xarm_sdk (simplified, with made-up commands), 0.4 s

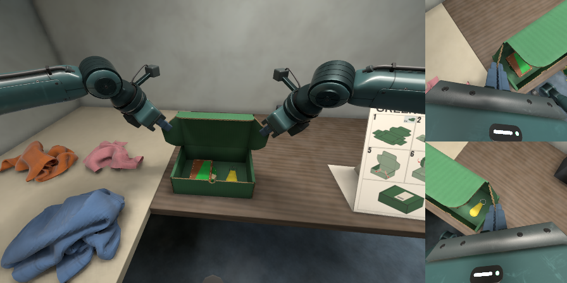R 535 -146 187, 55 26 -79, 62 -77 17, 2. L 561 134 187, 49 -36 -79, -75 -64 -17, 2. Base. Head 0 36. Camera 117 0 453, 81 0 -59, 0 -100 0
right.set_servo_cartesian([534.7, -145.8, 186.5, 167.9, -35.7, 45.8])
right.set_gripper_position(13)
left.set_servo_cartesian([560.7, 134.2, 187.0, -167.9, -35.7, -57.0])
left.set_gripper_position(13)
base.move(0.0, 0.0, 0.0)
head.move(0.1, 35.9)

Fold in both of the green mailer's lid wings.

right.set_servo_cartesian([522.2, -126.5, 180.8, 172.7, -40.4, 19.3])
right.set_gripper_position(0)
left.set_servo_cartesian([544.5, 118.2, 182.0, -173.3, -40.4, -30.1])
left.set_gripper_position(2)
base.move(0.0, -0.2, 0.0)
